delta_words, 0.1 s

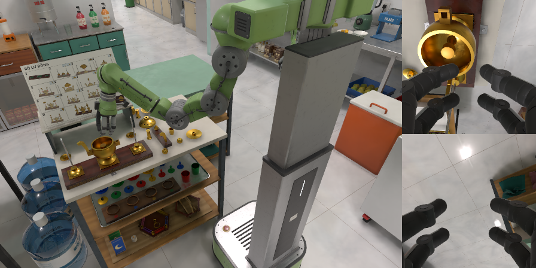R 488 667 1460, -3 97 24, -99 0 -13, 45, tips 18 -31 147, 18 31 147, -18 30 147, -18 -31 147. L -429 673 917, -27 95 -14, 53 3 -85, 21, tips 19 18 147, 18 -19 147, -18 -18 147, -18 18 146. Base. Camera 901, -2 61 79, 100 3 0

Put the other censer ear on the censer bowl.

R right 0 tipaway 0 open 1t500500500i500500500m500500500r500500500 L right 53 down 4 away 10 tipright 1 close 1i500500500m500500500r500500500 B500500500
